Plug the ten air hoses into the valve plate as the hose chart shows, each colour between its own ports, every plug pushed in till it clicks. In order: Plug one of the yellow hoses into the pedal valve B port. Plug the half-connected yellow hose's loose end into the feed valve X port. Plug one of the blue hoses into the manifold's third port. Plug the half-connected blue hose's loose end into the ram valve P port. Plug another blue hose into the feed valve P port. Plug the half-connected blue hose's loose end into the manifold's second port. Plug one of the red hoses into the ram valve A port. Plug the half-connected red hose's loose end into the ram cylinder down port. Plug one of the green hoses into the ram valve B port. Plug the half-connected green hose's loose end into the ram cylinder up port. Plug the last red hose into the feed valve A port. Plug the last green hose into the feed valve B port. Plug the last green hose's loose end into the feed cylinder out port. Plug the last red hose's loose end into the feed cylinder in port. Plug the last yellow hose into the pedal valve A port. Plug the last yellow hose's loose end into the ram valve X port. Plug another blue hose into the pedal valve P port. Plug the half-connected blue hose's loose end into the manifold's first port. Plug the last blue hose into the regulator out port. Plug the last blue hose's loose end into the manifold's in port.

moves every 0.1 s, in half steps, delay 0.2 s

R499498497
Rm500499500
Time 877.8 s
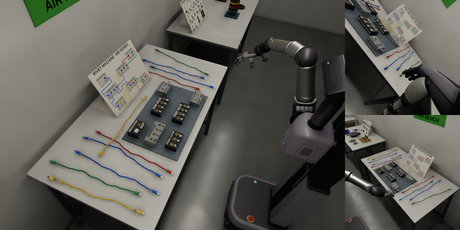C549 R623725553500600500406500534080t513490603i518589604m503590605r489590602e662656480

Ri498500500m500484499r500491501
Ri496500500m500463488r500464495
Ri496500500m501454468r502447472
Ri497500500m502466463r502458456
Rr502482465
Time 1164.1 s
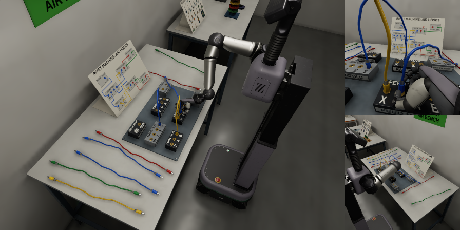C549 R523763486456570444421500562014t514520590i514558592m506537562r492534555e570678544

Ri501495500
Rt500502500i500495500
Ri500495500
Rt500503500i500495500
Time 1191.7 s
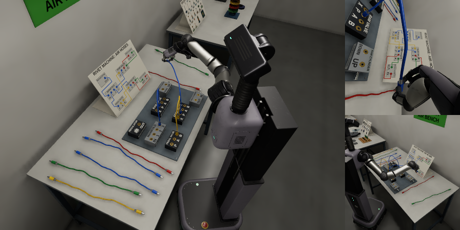C549 R500730565487595529407499462002t517528591i515548592m506537553r492536547e578710516

R413480415487480462500
R414484413489480463500
R417486408492478465500
R419488404494478466500
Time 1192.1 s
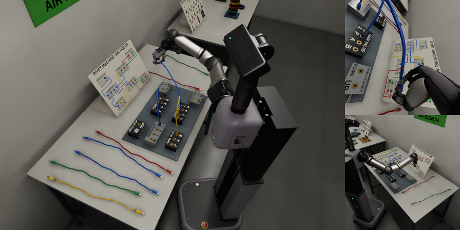C549 R486726552504598521414514451002t517528591i515548592m506537553r492536547e564698520

R425490398494478466500
R432492394493478468500
R440492389493478468500
R447494384495476469500
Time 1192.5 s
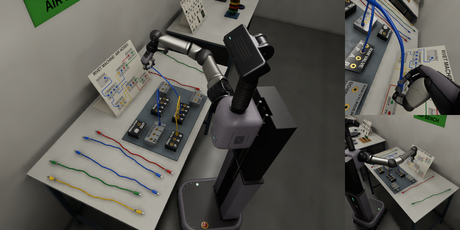C549 R473724535521596519425528440002t517528592i515548592m506537553r492536547e549686519

R454496381495476469500
R462496378494474471500t501527477
R473498376494474471500
R483498374494472471500
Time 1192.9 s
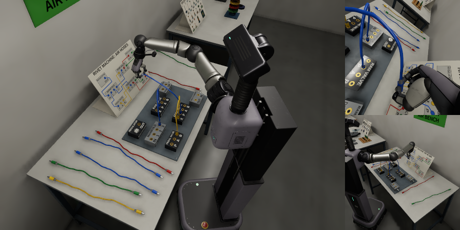C549 R465723514537591520443539428002t516528591i515548592m506537553r492536547e535678513

R493500380495470469500
R504500386494468466500
R513502399493464464500
R520502410493458461500
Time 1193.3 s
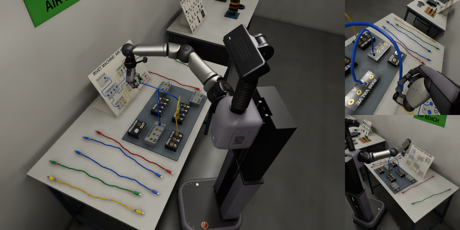C549 R464723497547585524461545420002t515528591i515548593m506537553r492536547e524674505

R525504422491454460500
R528504428492450458500e443516446
R529506431493450461500t503526478i506474476e452510447
R529508434492448463500e454504443
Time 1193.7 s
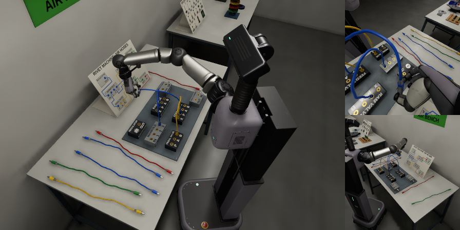C549 R467724483558574534493547412002t514528591i515549593m506537553r492536547e514674497

R530508436492446463500e457496438
R529508438491444464500e460490433
R530510441491442467500e467486434
R530512444490442469500e468484433
